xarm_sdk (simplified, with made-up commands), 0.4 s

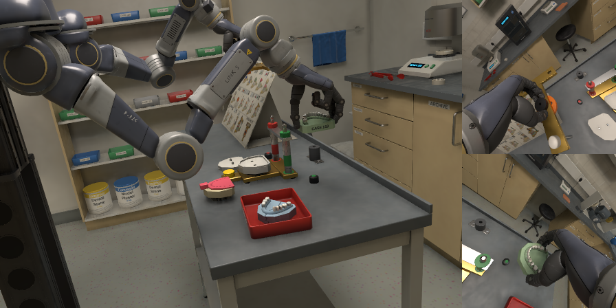R 624 -144 171, 1 0 -100, 100 -3 1, 73, tips 15 3 125, 23 91 125, 7 91 125, -10 42 57, -22 42 51. L 544 207 293, 0 0 -100, -100 2 0, 23, tips 15 -26 125, 25 -64 126, 6 -64 125, -10 -43 56, -22 -42 51. Base. Camera 285 -940 393, 16 94 -31, 97 -21 -13
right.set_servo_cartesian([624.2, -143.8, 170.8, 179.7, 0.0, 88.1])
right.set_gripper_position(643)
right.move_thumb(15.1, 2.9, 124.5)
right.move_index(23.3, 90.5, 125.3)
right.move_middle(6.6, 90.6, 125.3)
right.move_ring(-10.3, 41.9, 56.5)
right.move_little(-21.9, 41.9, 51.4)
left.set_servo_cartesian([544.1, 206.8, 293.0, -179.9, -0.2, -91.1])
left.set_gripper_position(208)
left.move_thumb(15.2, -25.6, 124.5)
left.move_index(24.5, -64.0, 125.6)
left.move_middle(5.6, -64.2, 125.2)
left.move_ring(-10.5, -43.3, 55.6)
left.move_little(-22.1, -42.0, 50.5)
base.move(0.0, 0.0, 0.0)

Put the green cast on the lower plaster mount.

right.set_servo_cartesian([606.9, -122.0, 188.0, 180.1, -0.1, 105.2])
right.set_gripper_position(513)
right.move_thumb(15.9, 24.5, 123.9)
right.move_index(22.4, 78.7, 125.6)
right.move_middle(6.4, 80.2, 124.4)
right.move_ring(-10.2, 42.8, 55.6)
right.move_little(-21.6, 41.9, 51.3)
left.set_servo_cartesian([543.9, 206.6, 294.0, -179.9, -0.2, -91.1])
left.set_gripper_position(77)
left.move_thumb(16.9, -44.6, 119.5)
left.move_index(22.8, -54.0, 122.6)
left.move_middle(5.4, -56.1, 122.0)
left.move_ring(-10.7, -43.6, 55.4)
left.move_little(-21.4, -41.2, 51.1)
base.move(-0.1, -0.2, 0.0)
